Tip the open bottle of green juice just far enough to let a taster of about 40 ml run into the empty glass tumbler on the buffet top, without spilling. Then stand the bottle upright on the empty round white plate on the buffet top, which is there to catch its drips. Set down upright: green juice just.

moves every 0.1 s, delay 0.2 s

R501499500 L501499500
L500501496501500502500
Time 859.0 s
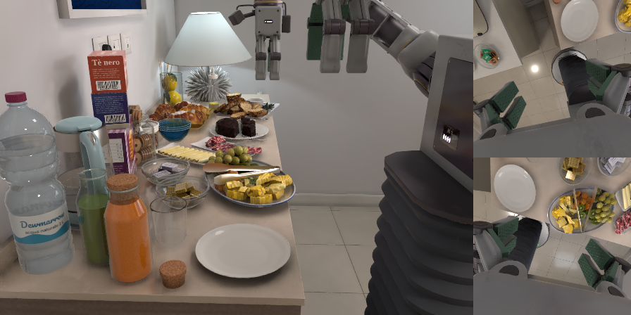C521 R516534476499600500504500600112e582494550 L531517378501600500505500600112e589474298

L499505490503501504500
R502498499 L497510481505502507500e513518477
L495515472507503511500e518529468
L494517468508503513500
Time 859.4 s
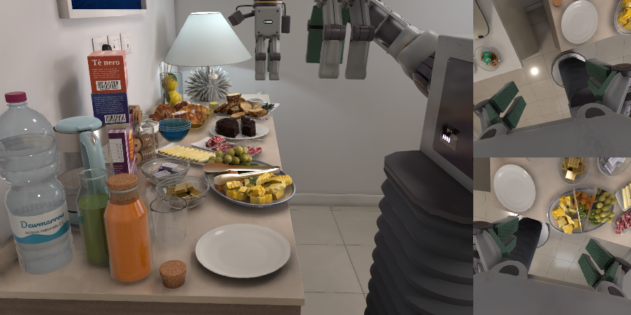C521 R516534476499600500504500600112e582494550 L530518377498600502505498600112e590476295

L494517469508503512500
L494516472507503511500
L494515475506502511500
L495514476506502510500
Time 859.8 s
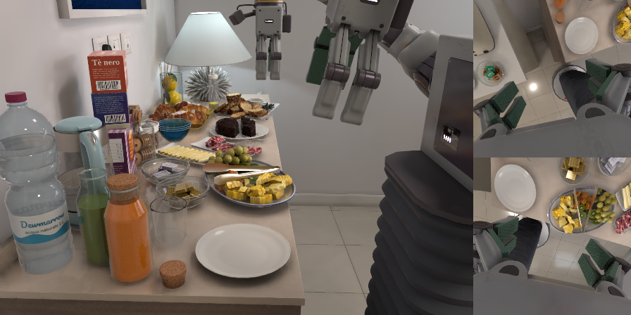C521 R516534475499600500504500600112e582494550 L527526363480597515511487599112e599492280

L496513477506502510500
L496512477506502510500
L496512479505502509500
L495512480505503509500
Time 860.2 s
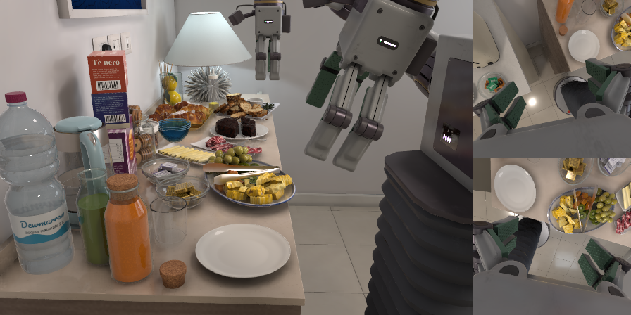C521 R516534476499600500504500600112e582494550 L524532353467591525517480596112e604515270

R501499501 L495512481505502509500
L493513483506503510500
L490514485507503511500
L487515486507504511500
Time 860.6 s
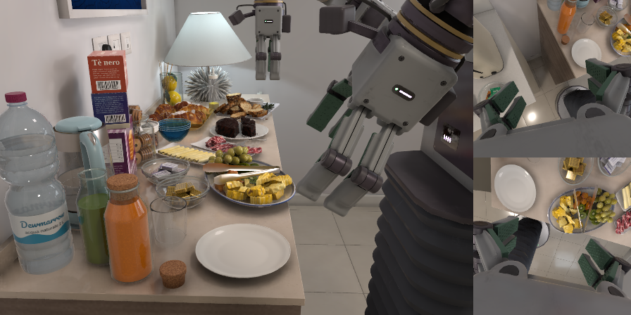C521 R516534475499600500504500600112e582494550 L522538345456583534524474594112e608542267

L482516490508505513500
L478516496509507514500
L474516503510507515500
L471515510510508515500
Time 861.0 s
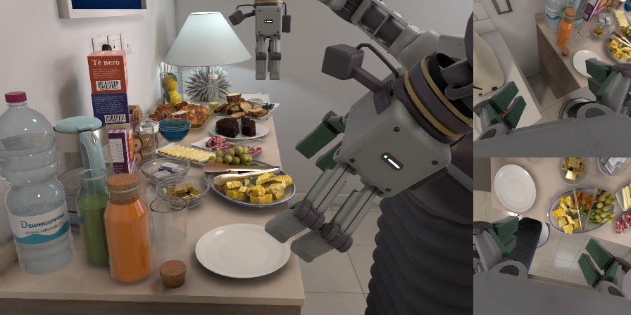C521 R516534475499600500504500600112e582494550 L514545339445569547536469588112e613566272

L467514518510509514500
L465512524510509514500
L463512529510509514500
L462511532509509514500
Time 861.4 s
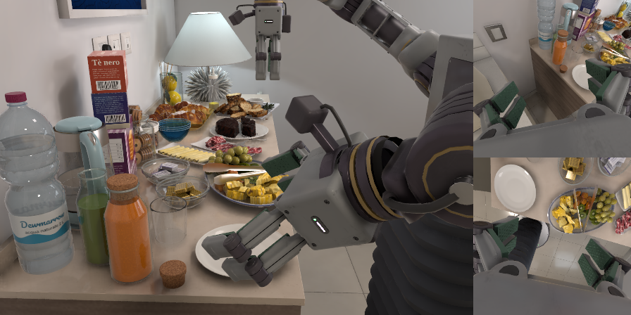C521 R516534475499600500504500600112e582494550 L501551344440549563553466577112e614579278

L463510533507508511500
L465508533504507509493
L468506532501505506500
L471504532498503504500e460508518
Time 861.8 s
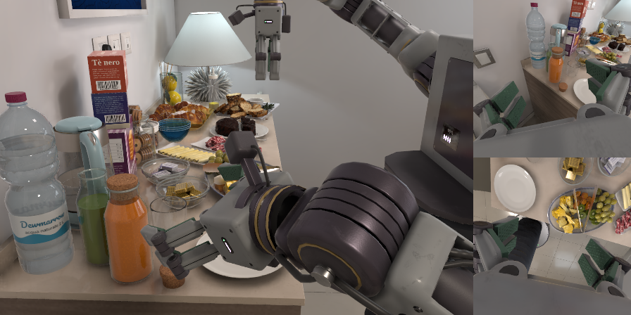C521 R516534475499600500504500600112e582494550 L485556357442531575568468566112e604583282

L473503532496502502495e457515528
L473502534493501499500e452517537
L473501537490500497493e448513543
L472499540487499496500e445507548
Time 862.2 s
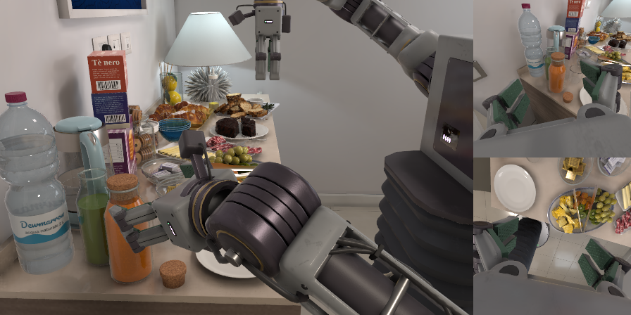C521 R516534476499600500504500600112e582494550 L472559370445531577573473563100e588587290

L472498542485498494500e443501554
L473497542483497492493e444493557
L474497541483497492500e448481548
L475497540483497493493e452469539
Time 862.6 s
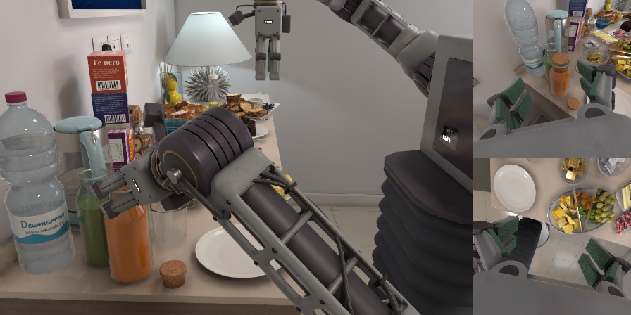C521 R516534476499600500504500600112e582494550 L459559387447549570571481568091e566591309

L474497539483496493500
L474496539483496493494
L474497538483496493500
L477497533484496493497
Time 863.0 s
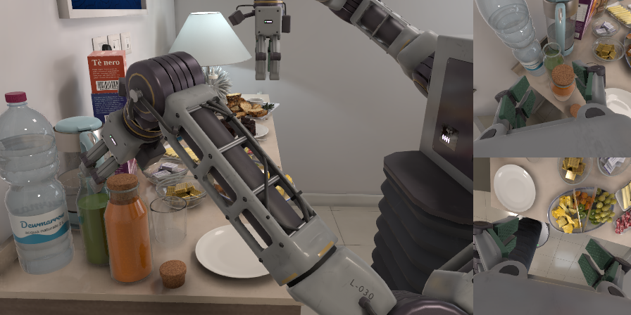C521 R516534476499600500504500600112e583494550 L448559404451569554567490574077e546581327

L483497524488497495500
L490497513493498497500
L496498503
hold
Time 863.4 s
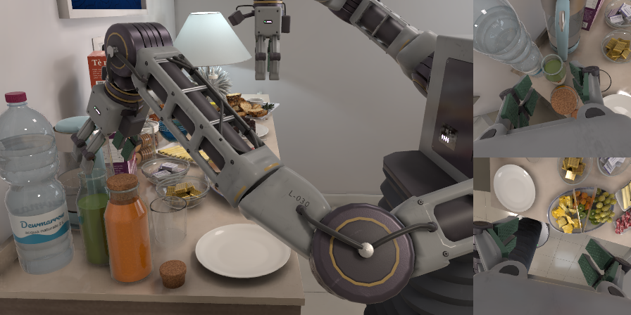C521 R516534476499600500504500600112e582494550 L439559417456581538564498576071e534564344

L501498497500499501500
hold
hold
hold
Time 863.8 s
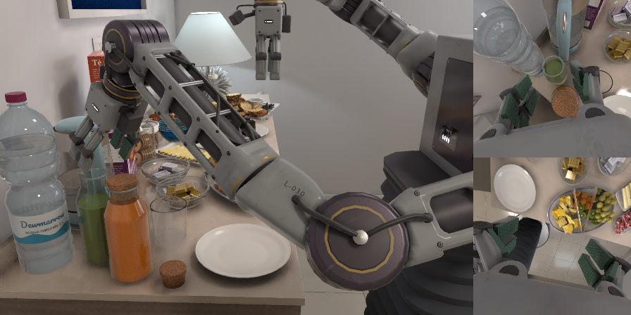C521 R516534476499600500504500600112e583494550 L438559418456583535563500577071e533562346

hold
L502497498
hold
L502497498
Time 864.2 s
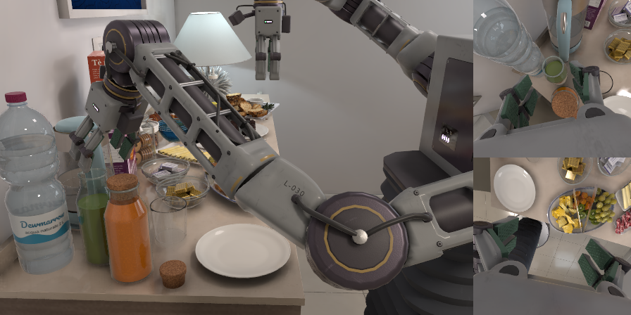C521 R516534476499600500504500600112e583494550 L438559419456583535563500577071e533562346

hold
hold
L498504502
R501499499 L495511506
L491520511
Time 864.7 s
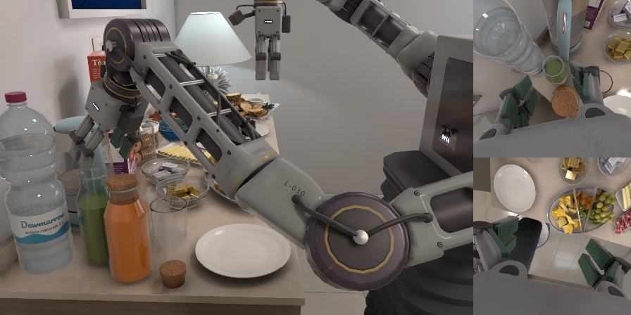C521 R516534476499600500504500600112e583494550 L438559418456583535563500578071e533562346

R501499500 L488525514
R501499500 L487526513
L489522511
R501499499 L493517507
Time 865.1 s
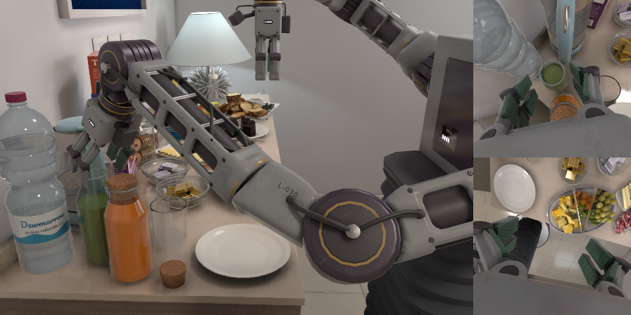C521 R516534476499600500504500600112e583494550 L433568424457583535563500577071e533563350

R501499498500500501500 L495512505500500500460
R498499496499499503500 L498506501500500500460
R495499494498497506500 L500500499500500501460
R490500490497496510500 L501498498500500501460
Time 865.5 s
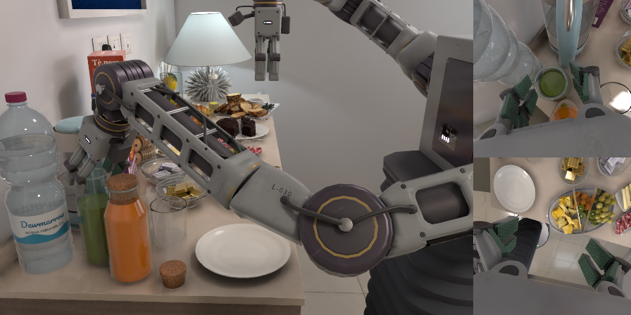C521 R515535476499600500504501600112e583494551 L429575427457583535563500577069e533564354

R486501487497494514500 L501498499500500500490
R483502485496493516500 L501498499500500500490
R482503484495493517500 L502497499500500501490
R482502484494493518500e504507506 L502490499
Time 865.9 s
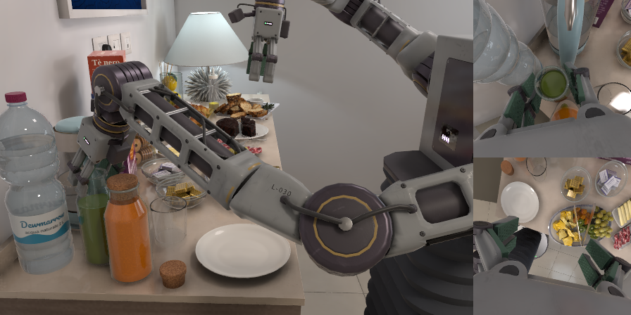C521 R510535472483598495496505600112e583495552 L429575427457583536563499577053e533564354

R482501485494493518500 L502481499
R483501484495493518500 L502466500
R483501484495493518500 L503454499
R483501484494492518500 L504446499
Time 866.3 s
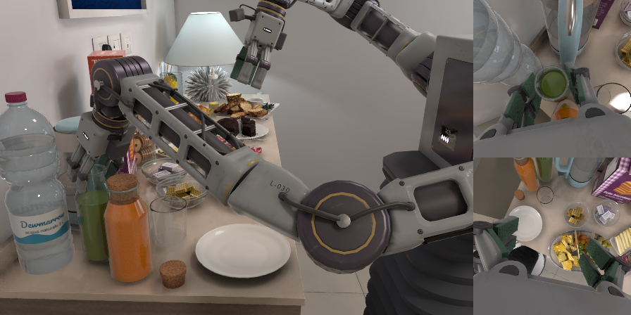C521 R502537466461591485484510598112e585498554 L429572427457583535563500577053e533563354

R483500484494492518500 L504444499
R483501484495493518500 L503443499
R482501484495493518500 L503443499
R482501484494493518500e498510503 L503443498
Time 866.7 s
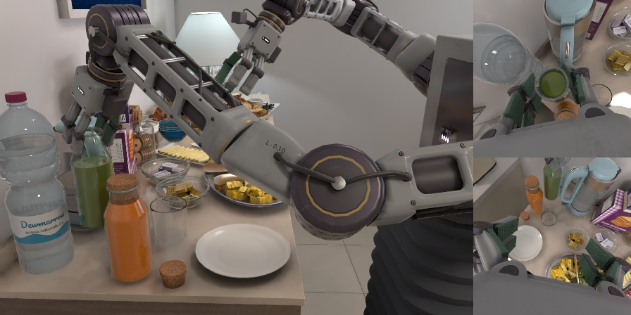C521 R495538461445579474472512595112e586503557 L430554427457583535563500577053e530552357

R482501484494493519500e497511503 L506444499501499501500
R483501484494493519500e495512502 L515448501501496501500
R484501484495492518500 L526456503500493501500
R485501486495493516500 L535472504500491501500
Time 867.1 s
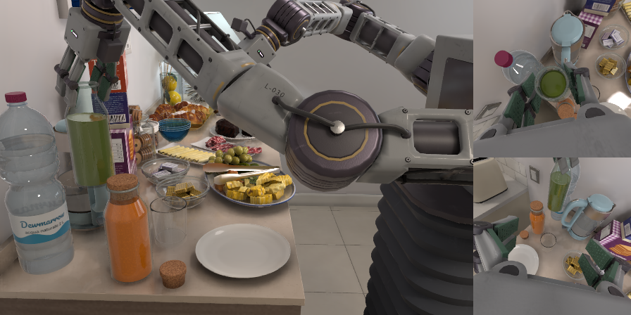C521 R486539453428558461459510591112e585507558 L431529427457583535563500578053e529537361

R486501487495494515500e493509500 L540487505501489501500e499514492
R486501487495494515500e488517499 L542498505501488501500e499520491
R486500486496494516500 L543499505500488500500e501516495
R487500488496495514500 L538498505500489500500
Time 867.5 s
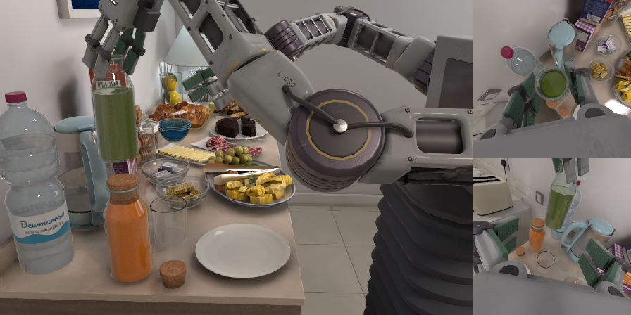C521 R479540449422541452450506586112e583512559 L443520430452583529553500585053e528537360

R492501491497496510500 L529500504500492500500
R496499494498497506500 L517498502501495500500
R499498497499499503500 L508498499
hold
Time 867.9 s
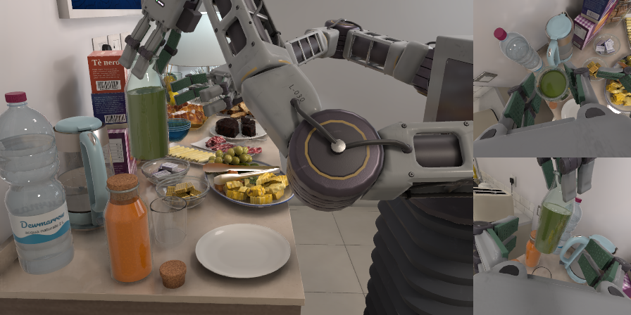C521 R474541444421523444442500582112e578520558 L459521432448583521539500592053e529542359

hold
hold
hold
hold
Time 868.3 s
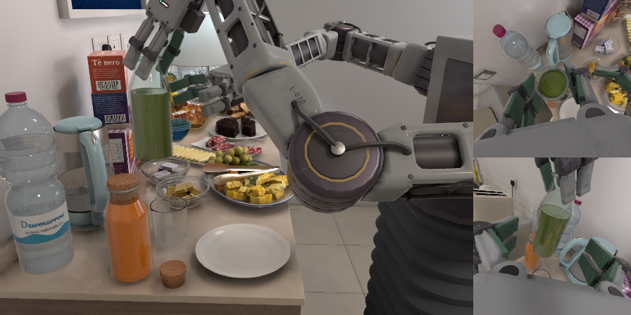C521 R473541443421521443442500581112e578522558 L460521432448583521538500593053e529543359

R503497498 L503496498
L504496498
L503496498
hold
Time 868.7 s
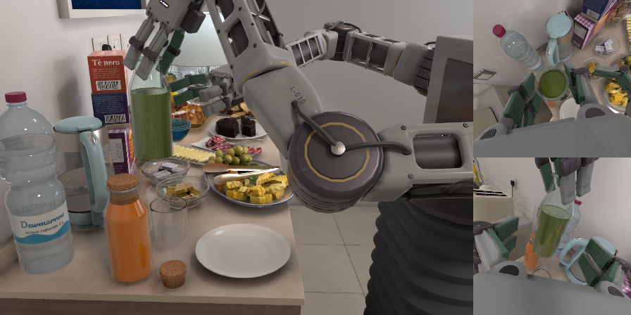C521 R474540443421521443442500581112e578522558 L460521432448583521538500593053e529543359

R502498499
hold
R498498496
R493499492
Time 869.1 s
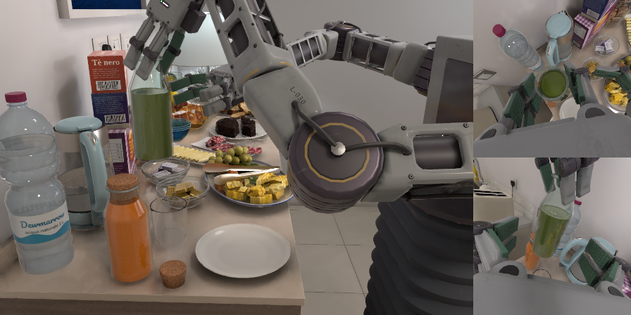C521 R474540443421521443442500581112e578522558 L460521432448583521538500593053e529543359

R484501485
R476503480500500500492
R473504478e469508479
R475504479500500501488
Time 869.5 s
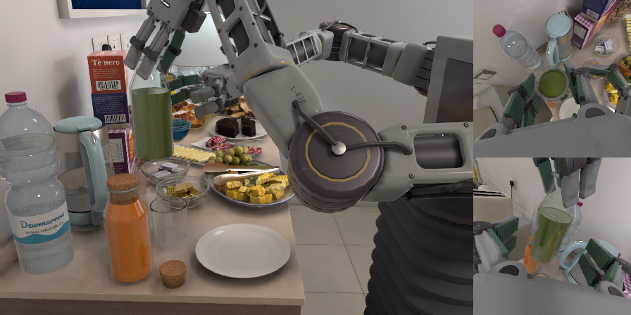C521 R469541439421521443442500581112e574522556 L460521432448583521538500593053e529543359

R480503483
R486502487
R492500492500500500500
hold
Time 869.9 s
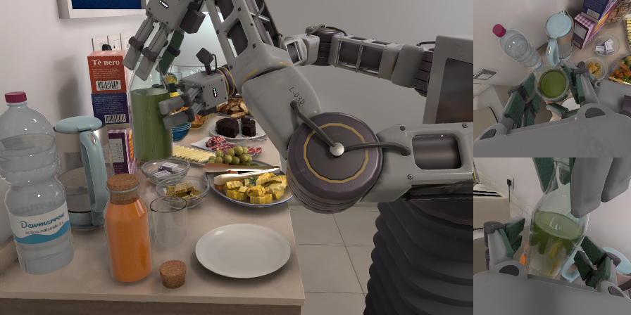C521 R458543432421521443442500581098e563524548 L460521432448583521538500593053e529543359

hold
R502498499500500500460
R502498499500500500460
R502498499500500500460
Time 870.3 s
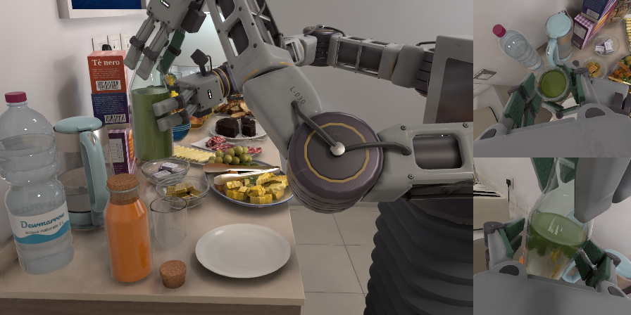C521 R456543430421521443441500581098e561524546 L460521432448583521538500593053e529543359

R502499499500500500460
R501499499500500500490
R501498499500500500490
R501498499500500500490
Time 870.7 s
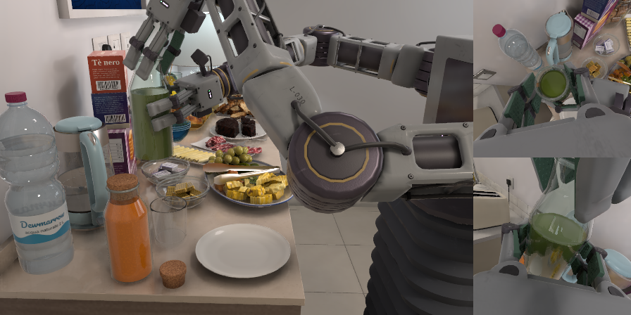C521 R457544430421521443441500581076e561524546 L460521432448583521538500593053e529543359

hold
hold
R502499499 L502498498500500500531
hold
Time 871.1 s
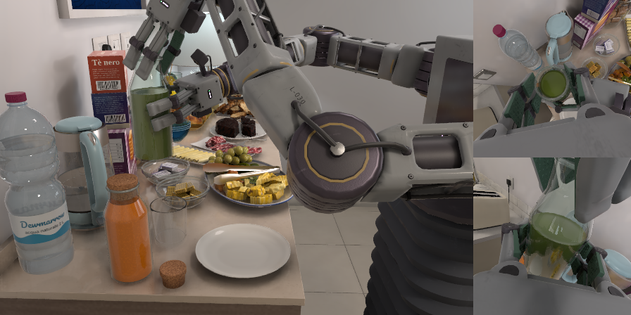C521 R456543430421521443441500581076e561524546 L460521432448583521538500593053e529543359

R501497499
L503498498
L506492497
R504497498 L510482495e499486495
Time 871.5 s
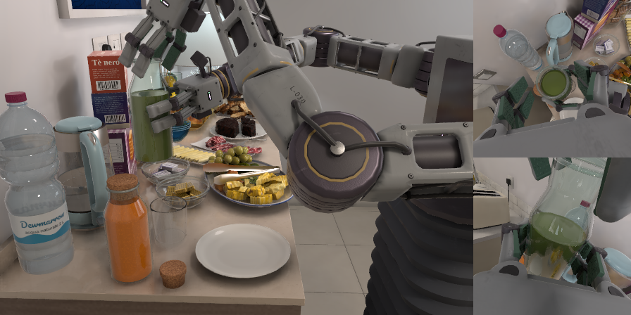C521 R456544431421521443441500581075e561525546 L460521432448583521538500593084e529543359

R510502500500500498500 L518470489e498473483
R517509502499500494500 L524463480e500466471
R528520504499500490500 L528469467e503469456
R536527506498500487500 L529478456e507477446
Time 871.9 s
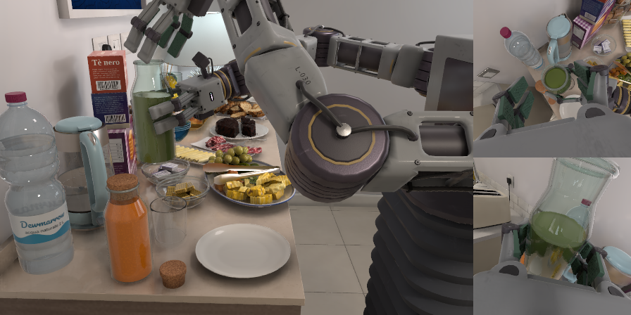C521 R458546431421523443441502581075e561524546 L465513430448583521538500593084e528537355

R541533507498500484500 L528488450e510488445
R541535507498500482500 L527492450e511498453
R536535506498500481500 L526494451e515497452
R531536505498500481500 L524495454e521491447
